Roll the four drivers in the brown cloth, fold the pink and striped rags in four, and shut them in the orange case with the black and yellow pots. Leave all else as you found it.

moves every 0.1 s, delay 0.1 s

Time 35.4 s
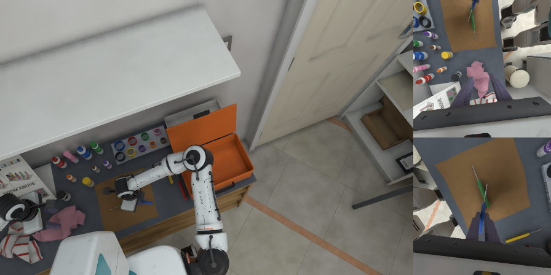C567 R425809300500600500512500599013e492712317 L357770277500600500538500408050e320706212

R479506493501484501500
R481506494501484501500
R483506494500483500500
R487507496500483500500
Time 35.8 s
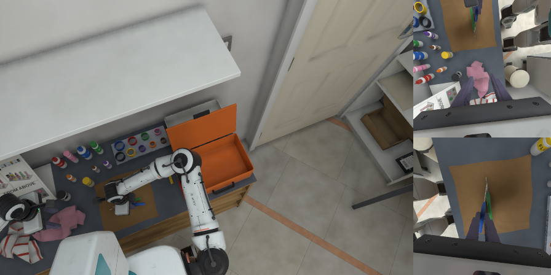C567 R416811297500600500487500599013e483714315 L357770277500600500538500408050e320706212

R491508497500484500500
R496508499500489501500
R499509499500494501500
R500511500500498500500
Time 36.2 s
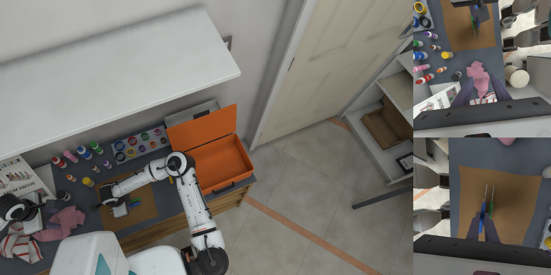C567 R412814295500600500465500594013e479718314 L357770277500600500538500408050e320706212

R500512500
R500511500
R500508500
hold
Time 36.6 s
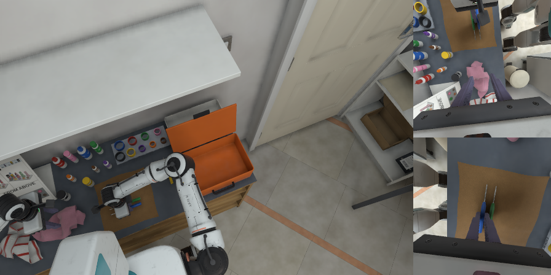C567 R412819295500600500463500593013e478721314 L357770277500600500538500408050e320706212

R500501500
hold
hold
R500500500500500500510
R500500500500500500505
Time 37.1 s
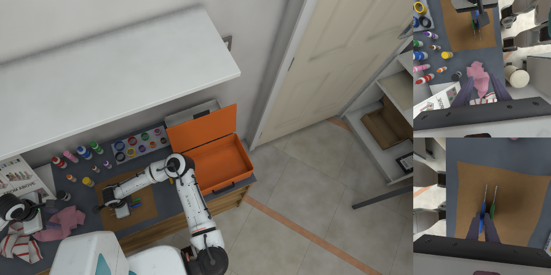C567 R412820295500600500463500593013e478721314 L357770277500600500538500408050e320706212

hold
hold
hold
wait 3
R500493500
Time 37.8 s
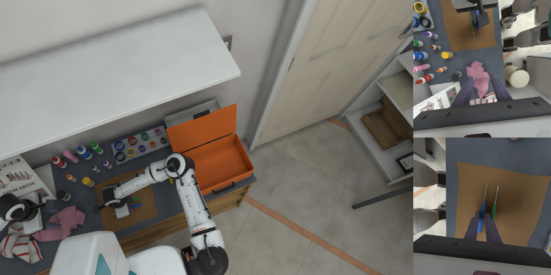C567 R412820295500600500463500593018e478721314 L357770277500600500538500408050e320706212

R500486500e501489500
R500483500500501500500
R500484500500503500500
R502488502500509501500
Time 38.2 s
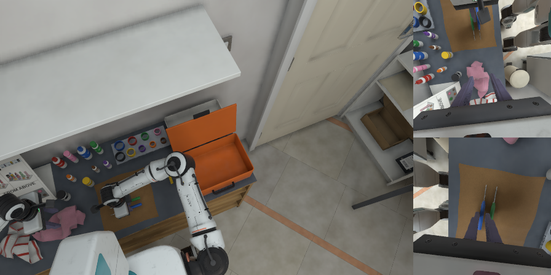C567 R412816295500600500464500593018e478718314 L357770277500600500538500408050e320706212

R505492504500515502503
R507495506500517502500
R510495508500518502505
R513496510500518502500e518494504
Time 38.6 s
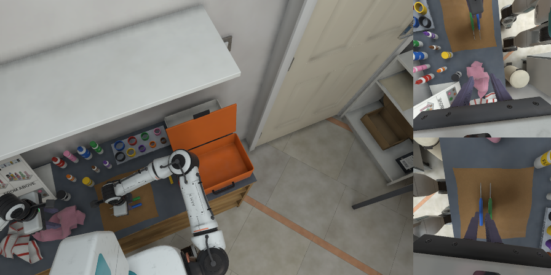C567 R414812297497600501482499598018e483716315 L357770277500600500538500408050e320706212

R515497511500518502500e521492504
R517498512500518502500e523494504
R519498514500517502503e523495503
R519498515500517502500
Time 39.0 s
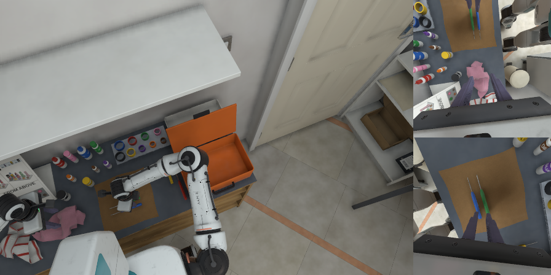C567 R420810302494600502510499600023e491713317 L357770277500600500538500408050e320706212

R519498515500518502500
R519499515500518502500
R519499514501517502500
R518500515501517502500
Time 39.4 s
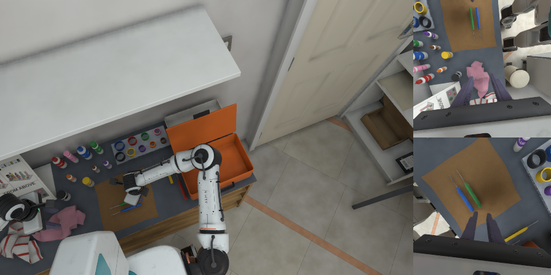C567 R428809308491600503536500593026e502712318 L357770277500600500538500408050e320706211

R518500515501518502500
R518501516502518501500
R519502517502518501500e516497498
R519503518502517502500
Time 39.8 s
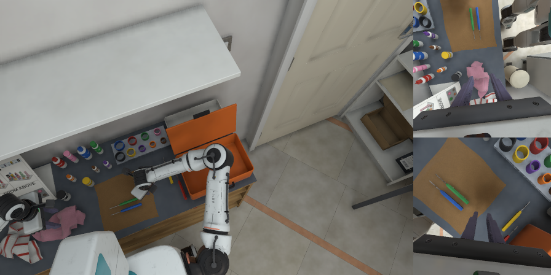C567 R436809315490599508559499581026e511712318 L357770277500600500538500408050e320706211

R520503519502517502500
R521503520502518501500
R521504520502518501500
R522505521502517501500
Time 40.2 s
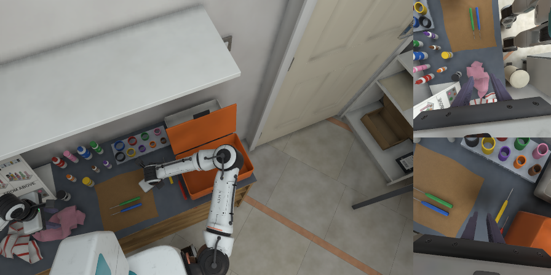C567 R445810324490599513579499562026e519712317 L357770277500600500538500408050e320706212

R522505521502517501500
R518504516502514501500e511501497
R512503511502509501500e506500498
R506501506501504501500e505499498
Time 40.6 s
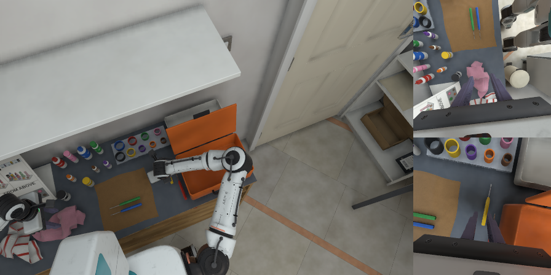C567 R454813332492598518591500541026e526713316 L357770277500600500538500408050e320706212

hold
hold
hold
hold
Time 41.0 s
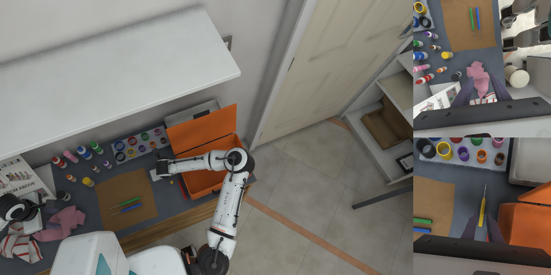C567 R455813334492598519593500537026e527713315 L357770277500600500538500408050e320707212

hold
R499503500
R499506500
R500509500
R501511500
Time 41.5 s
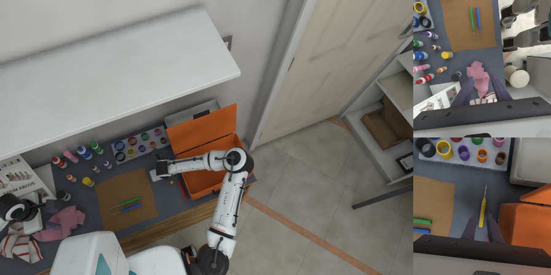C567 R455814334492598519593500538026e527714316 L357770277500600500538500408050e320707212

R500511500
R500511500
R500509500
R500506500
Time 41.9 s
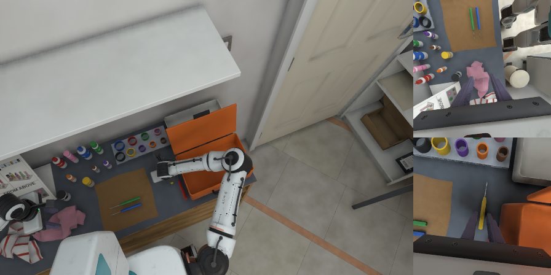C567 R455819334492598519593500538026e526716316 L357770277500600500538500408050e320707212

hold
R500501500
hold
hold
R500500500500500500496
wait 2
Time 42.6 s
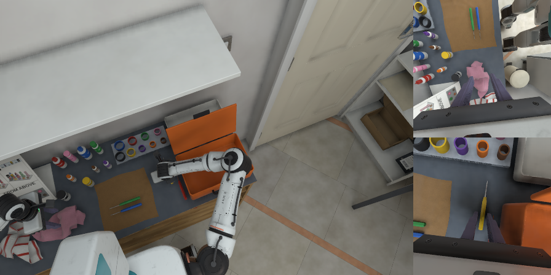C567 R455820334492598519593500538026e525717316 L357770277500600500538500408050e320707212

hold
R500500500500500500496
hold
R500500500500500500496
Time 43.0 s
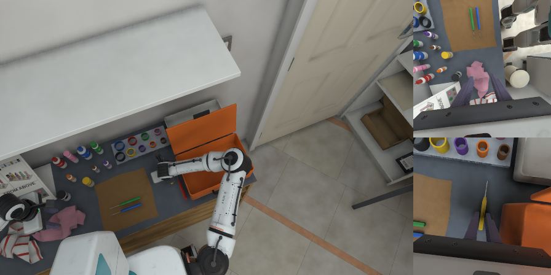C567 R455820334492598519593500538018e525717316 L357770277500600500538500408050e320707212

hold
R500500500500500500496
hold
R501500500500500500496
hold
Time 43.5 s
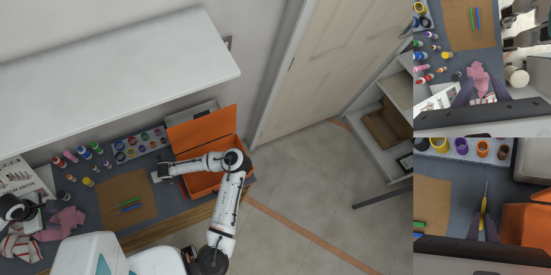C567 R455820334492598519593500538013e525717316 L357770277500600500538500408050e320707212

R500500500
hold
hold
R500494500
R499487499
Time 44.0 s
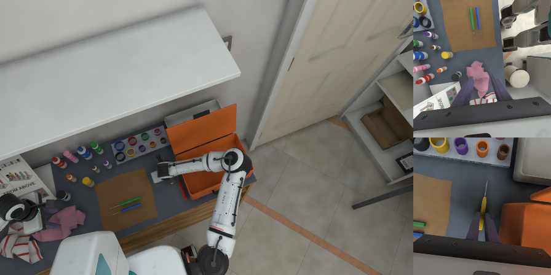C567 R455820334492598519593500538013e526717316 L357770277500600500538500408050e320707212

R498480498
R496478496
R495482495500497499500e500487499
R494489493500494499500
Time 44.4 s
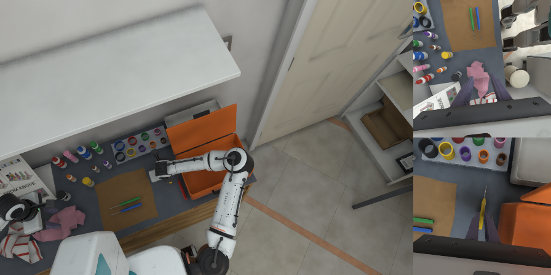C567 R454812333492598519592500538010e527714316 L357770277500600500538500408050e320707212

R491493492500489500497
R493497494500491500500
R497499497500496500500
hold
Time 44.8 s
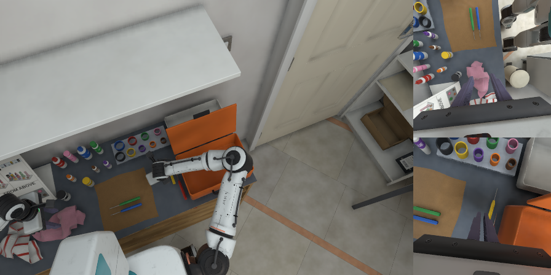C567 R451809330490598519587500549009e526711316 L357770277500600500538500408050e320706212

R500500500
R500500500500500500516
hold
hold
hold
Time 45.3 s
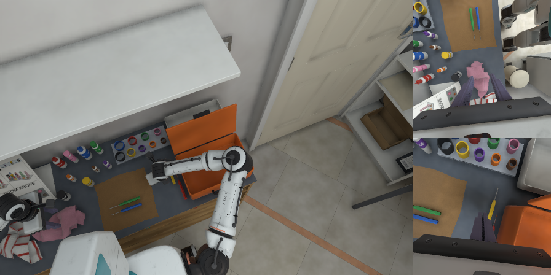C567 R451809330490598519587500549003e526711316 L357770277500600500538500408050e320706212

hold
hold
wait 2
R492500495500496500500
R483501490500492500500
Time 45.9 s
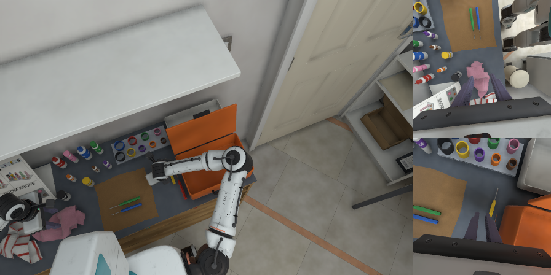C567 R451809329490598518587500550019e526711316 L357770277500600500538500408050e320706212

R475501485500487500500
R471501482500484500500
R471501481500483500500e474498504
R472501481500483500500
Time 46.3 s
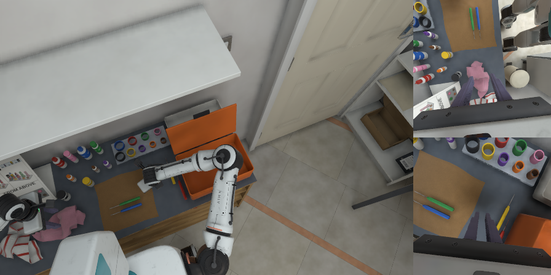C567 R440810322487598516575499566019e518712317 L357770277500600500538500408050e320706212

R474500483500482500500
R476500483500482501500
R478501484499483501500
R480501485499483500500
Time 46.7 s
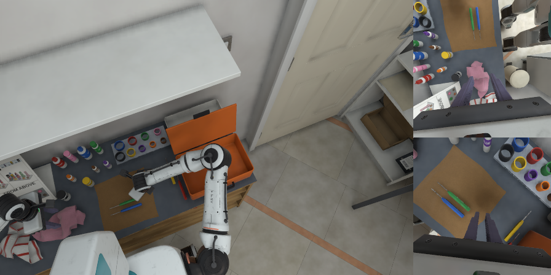C567 R429810314483598512554499584019e508712318 L357770277500600500538500408050e320707212

R481500486500483500500
R483500486500483500500
R485500487500482500500e488500500
R487500489500482500500e490500500
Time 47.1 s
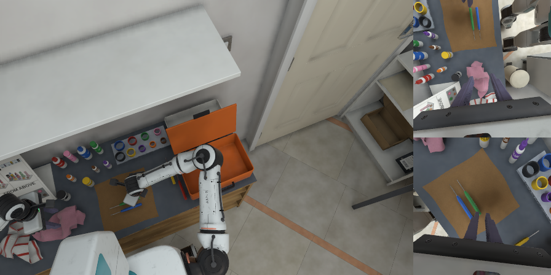C567 R421810308481598507531500595019e502713318 L357770277500600500538500408050e320707212

R489500490500483500500e492502500
R490501490500483500500e493503500
R491500492500483500500e495501500
R492500493499483500500e496502500
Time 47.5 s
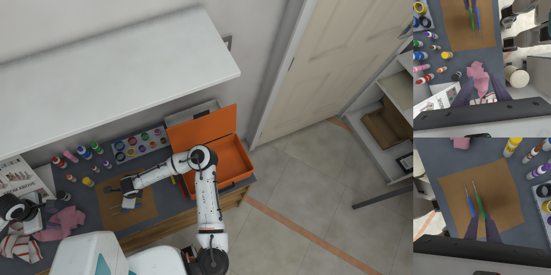C567 R416810304480598502505499600019e497714318 L357770277500600500538500408050e320706212

R494500493499483500500e497503500
R496500494500483500500e498502500
R498500495500482500500e498502500
R499500496500484500500
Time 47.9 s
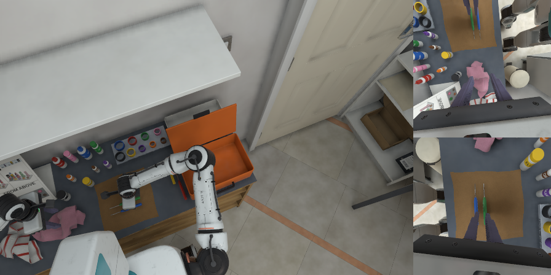C567 R414810301480598496479500598019e495715318 L357770277500600500538500408050e320706212

R500500499501493500500
R502500500501503499500
R505499502502511498500
R508498503502515498503
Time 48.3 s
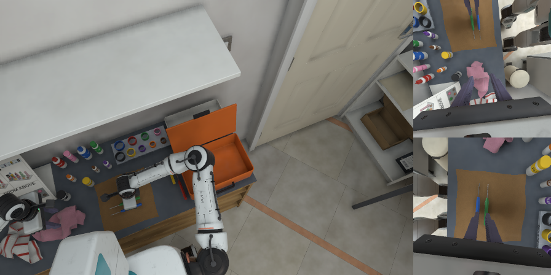C567 R415810300481598496473499596019e495715318 L357770277500600500538500408050e320706212

R512497505503517498500
R515497506503517497500
R517497506502517497500
R518497507502517498500e507490499
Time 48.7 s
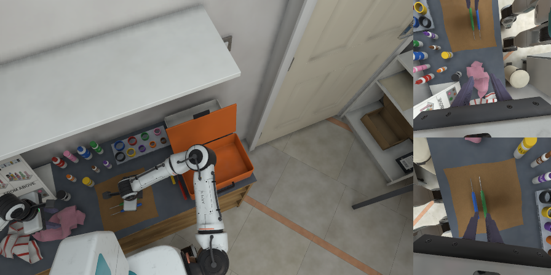C567 R420809302485599504498496600022e496712318 L357770277500600500538500408050e320706212

R520497507502517498500
R521497507502517497500
R522497507503517497500
R522498507503517497500
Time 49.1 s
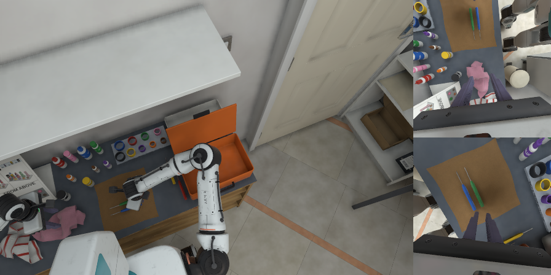C567 R429808306490599510524492597022e500708318 L357770277500600500538500408050e320706212

R522498507502517497500
R521499507502517497500
R521500505501517497500e506496499
R522501505500517496500e506496499
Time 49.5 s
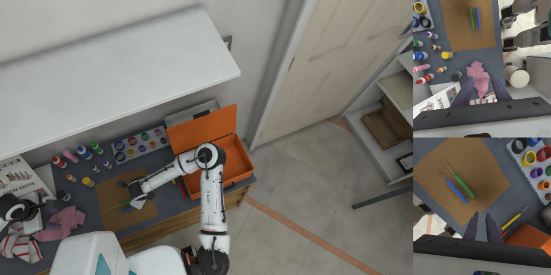C567 R438807309497599516547487587022e504707317 L357770277500600500538500408050e320706212

R523502506500517496500e506497499
R524502506500517496500
R524502506500517496500
R525504506500517496500
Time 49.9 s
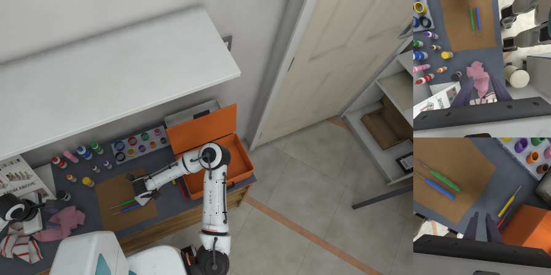C567 R448808312507599515567484572022e507705317 L357770277500600500538500408050e320706212

R526505506500517496500
R527504506500517496500
R527504506500516496500
R526505506500516496500
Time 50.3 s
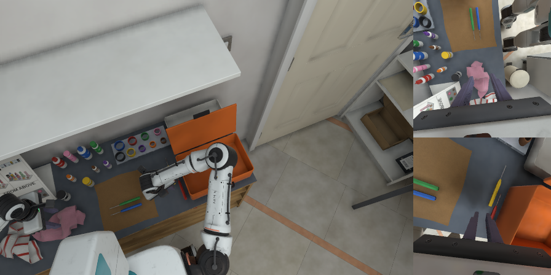C567 R459809314516598512583480553022e513706317 L357770277500600500538500408050e320706212

R521505505500513496500
R514503503500509497500
R508501502
hold
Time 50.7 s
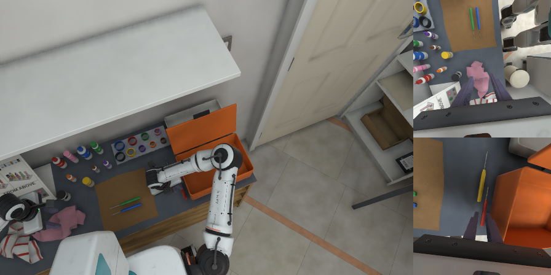C567 R467811316522597509589476538022e517708317 L357770277500600500538500408050e320706212

R500500500501500500500
hold
hold
R502503501499500502500
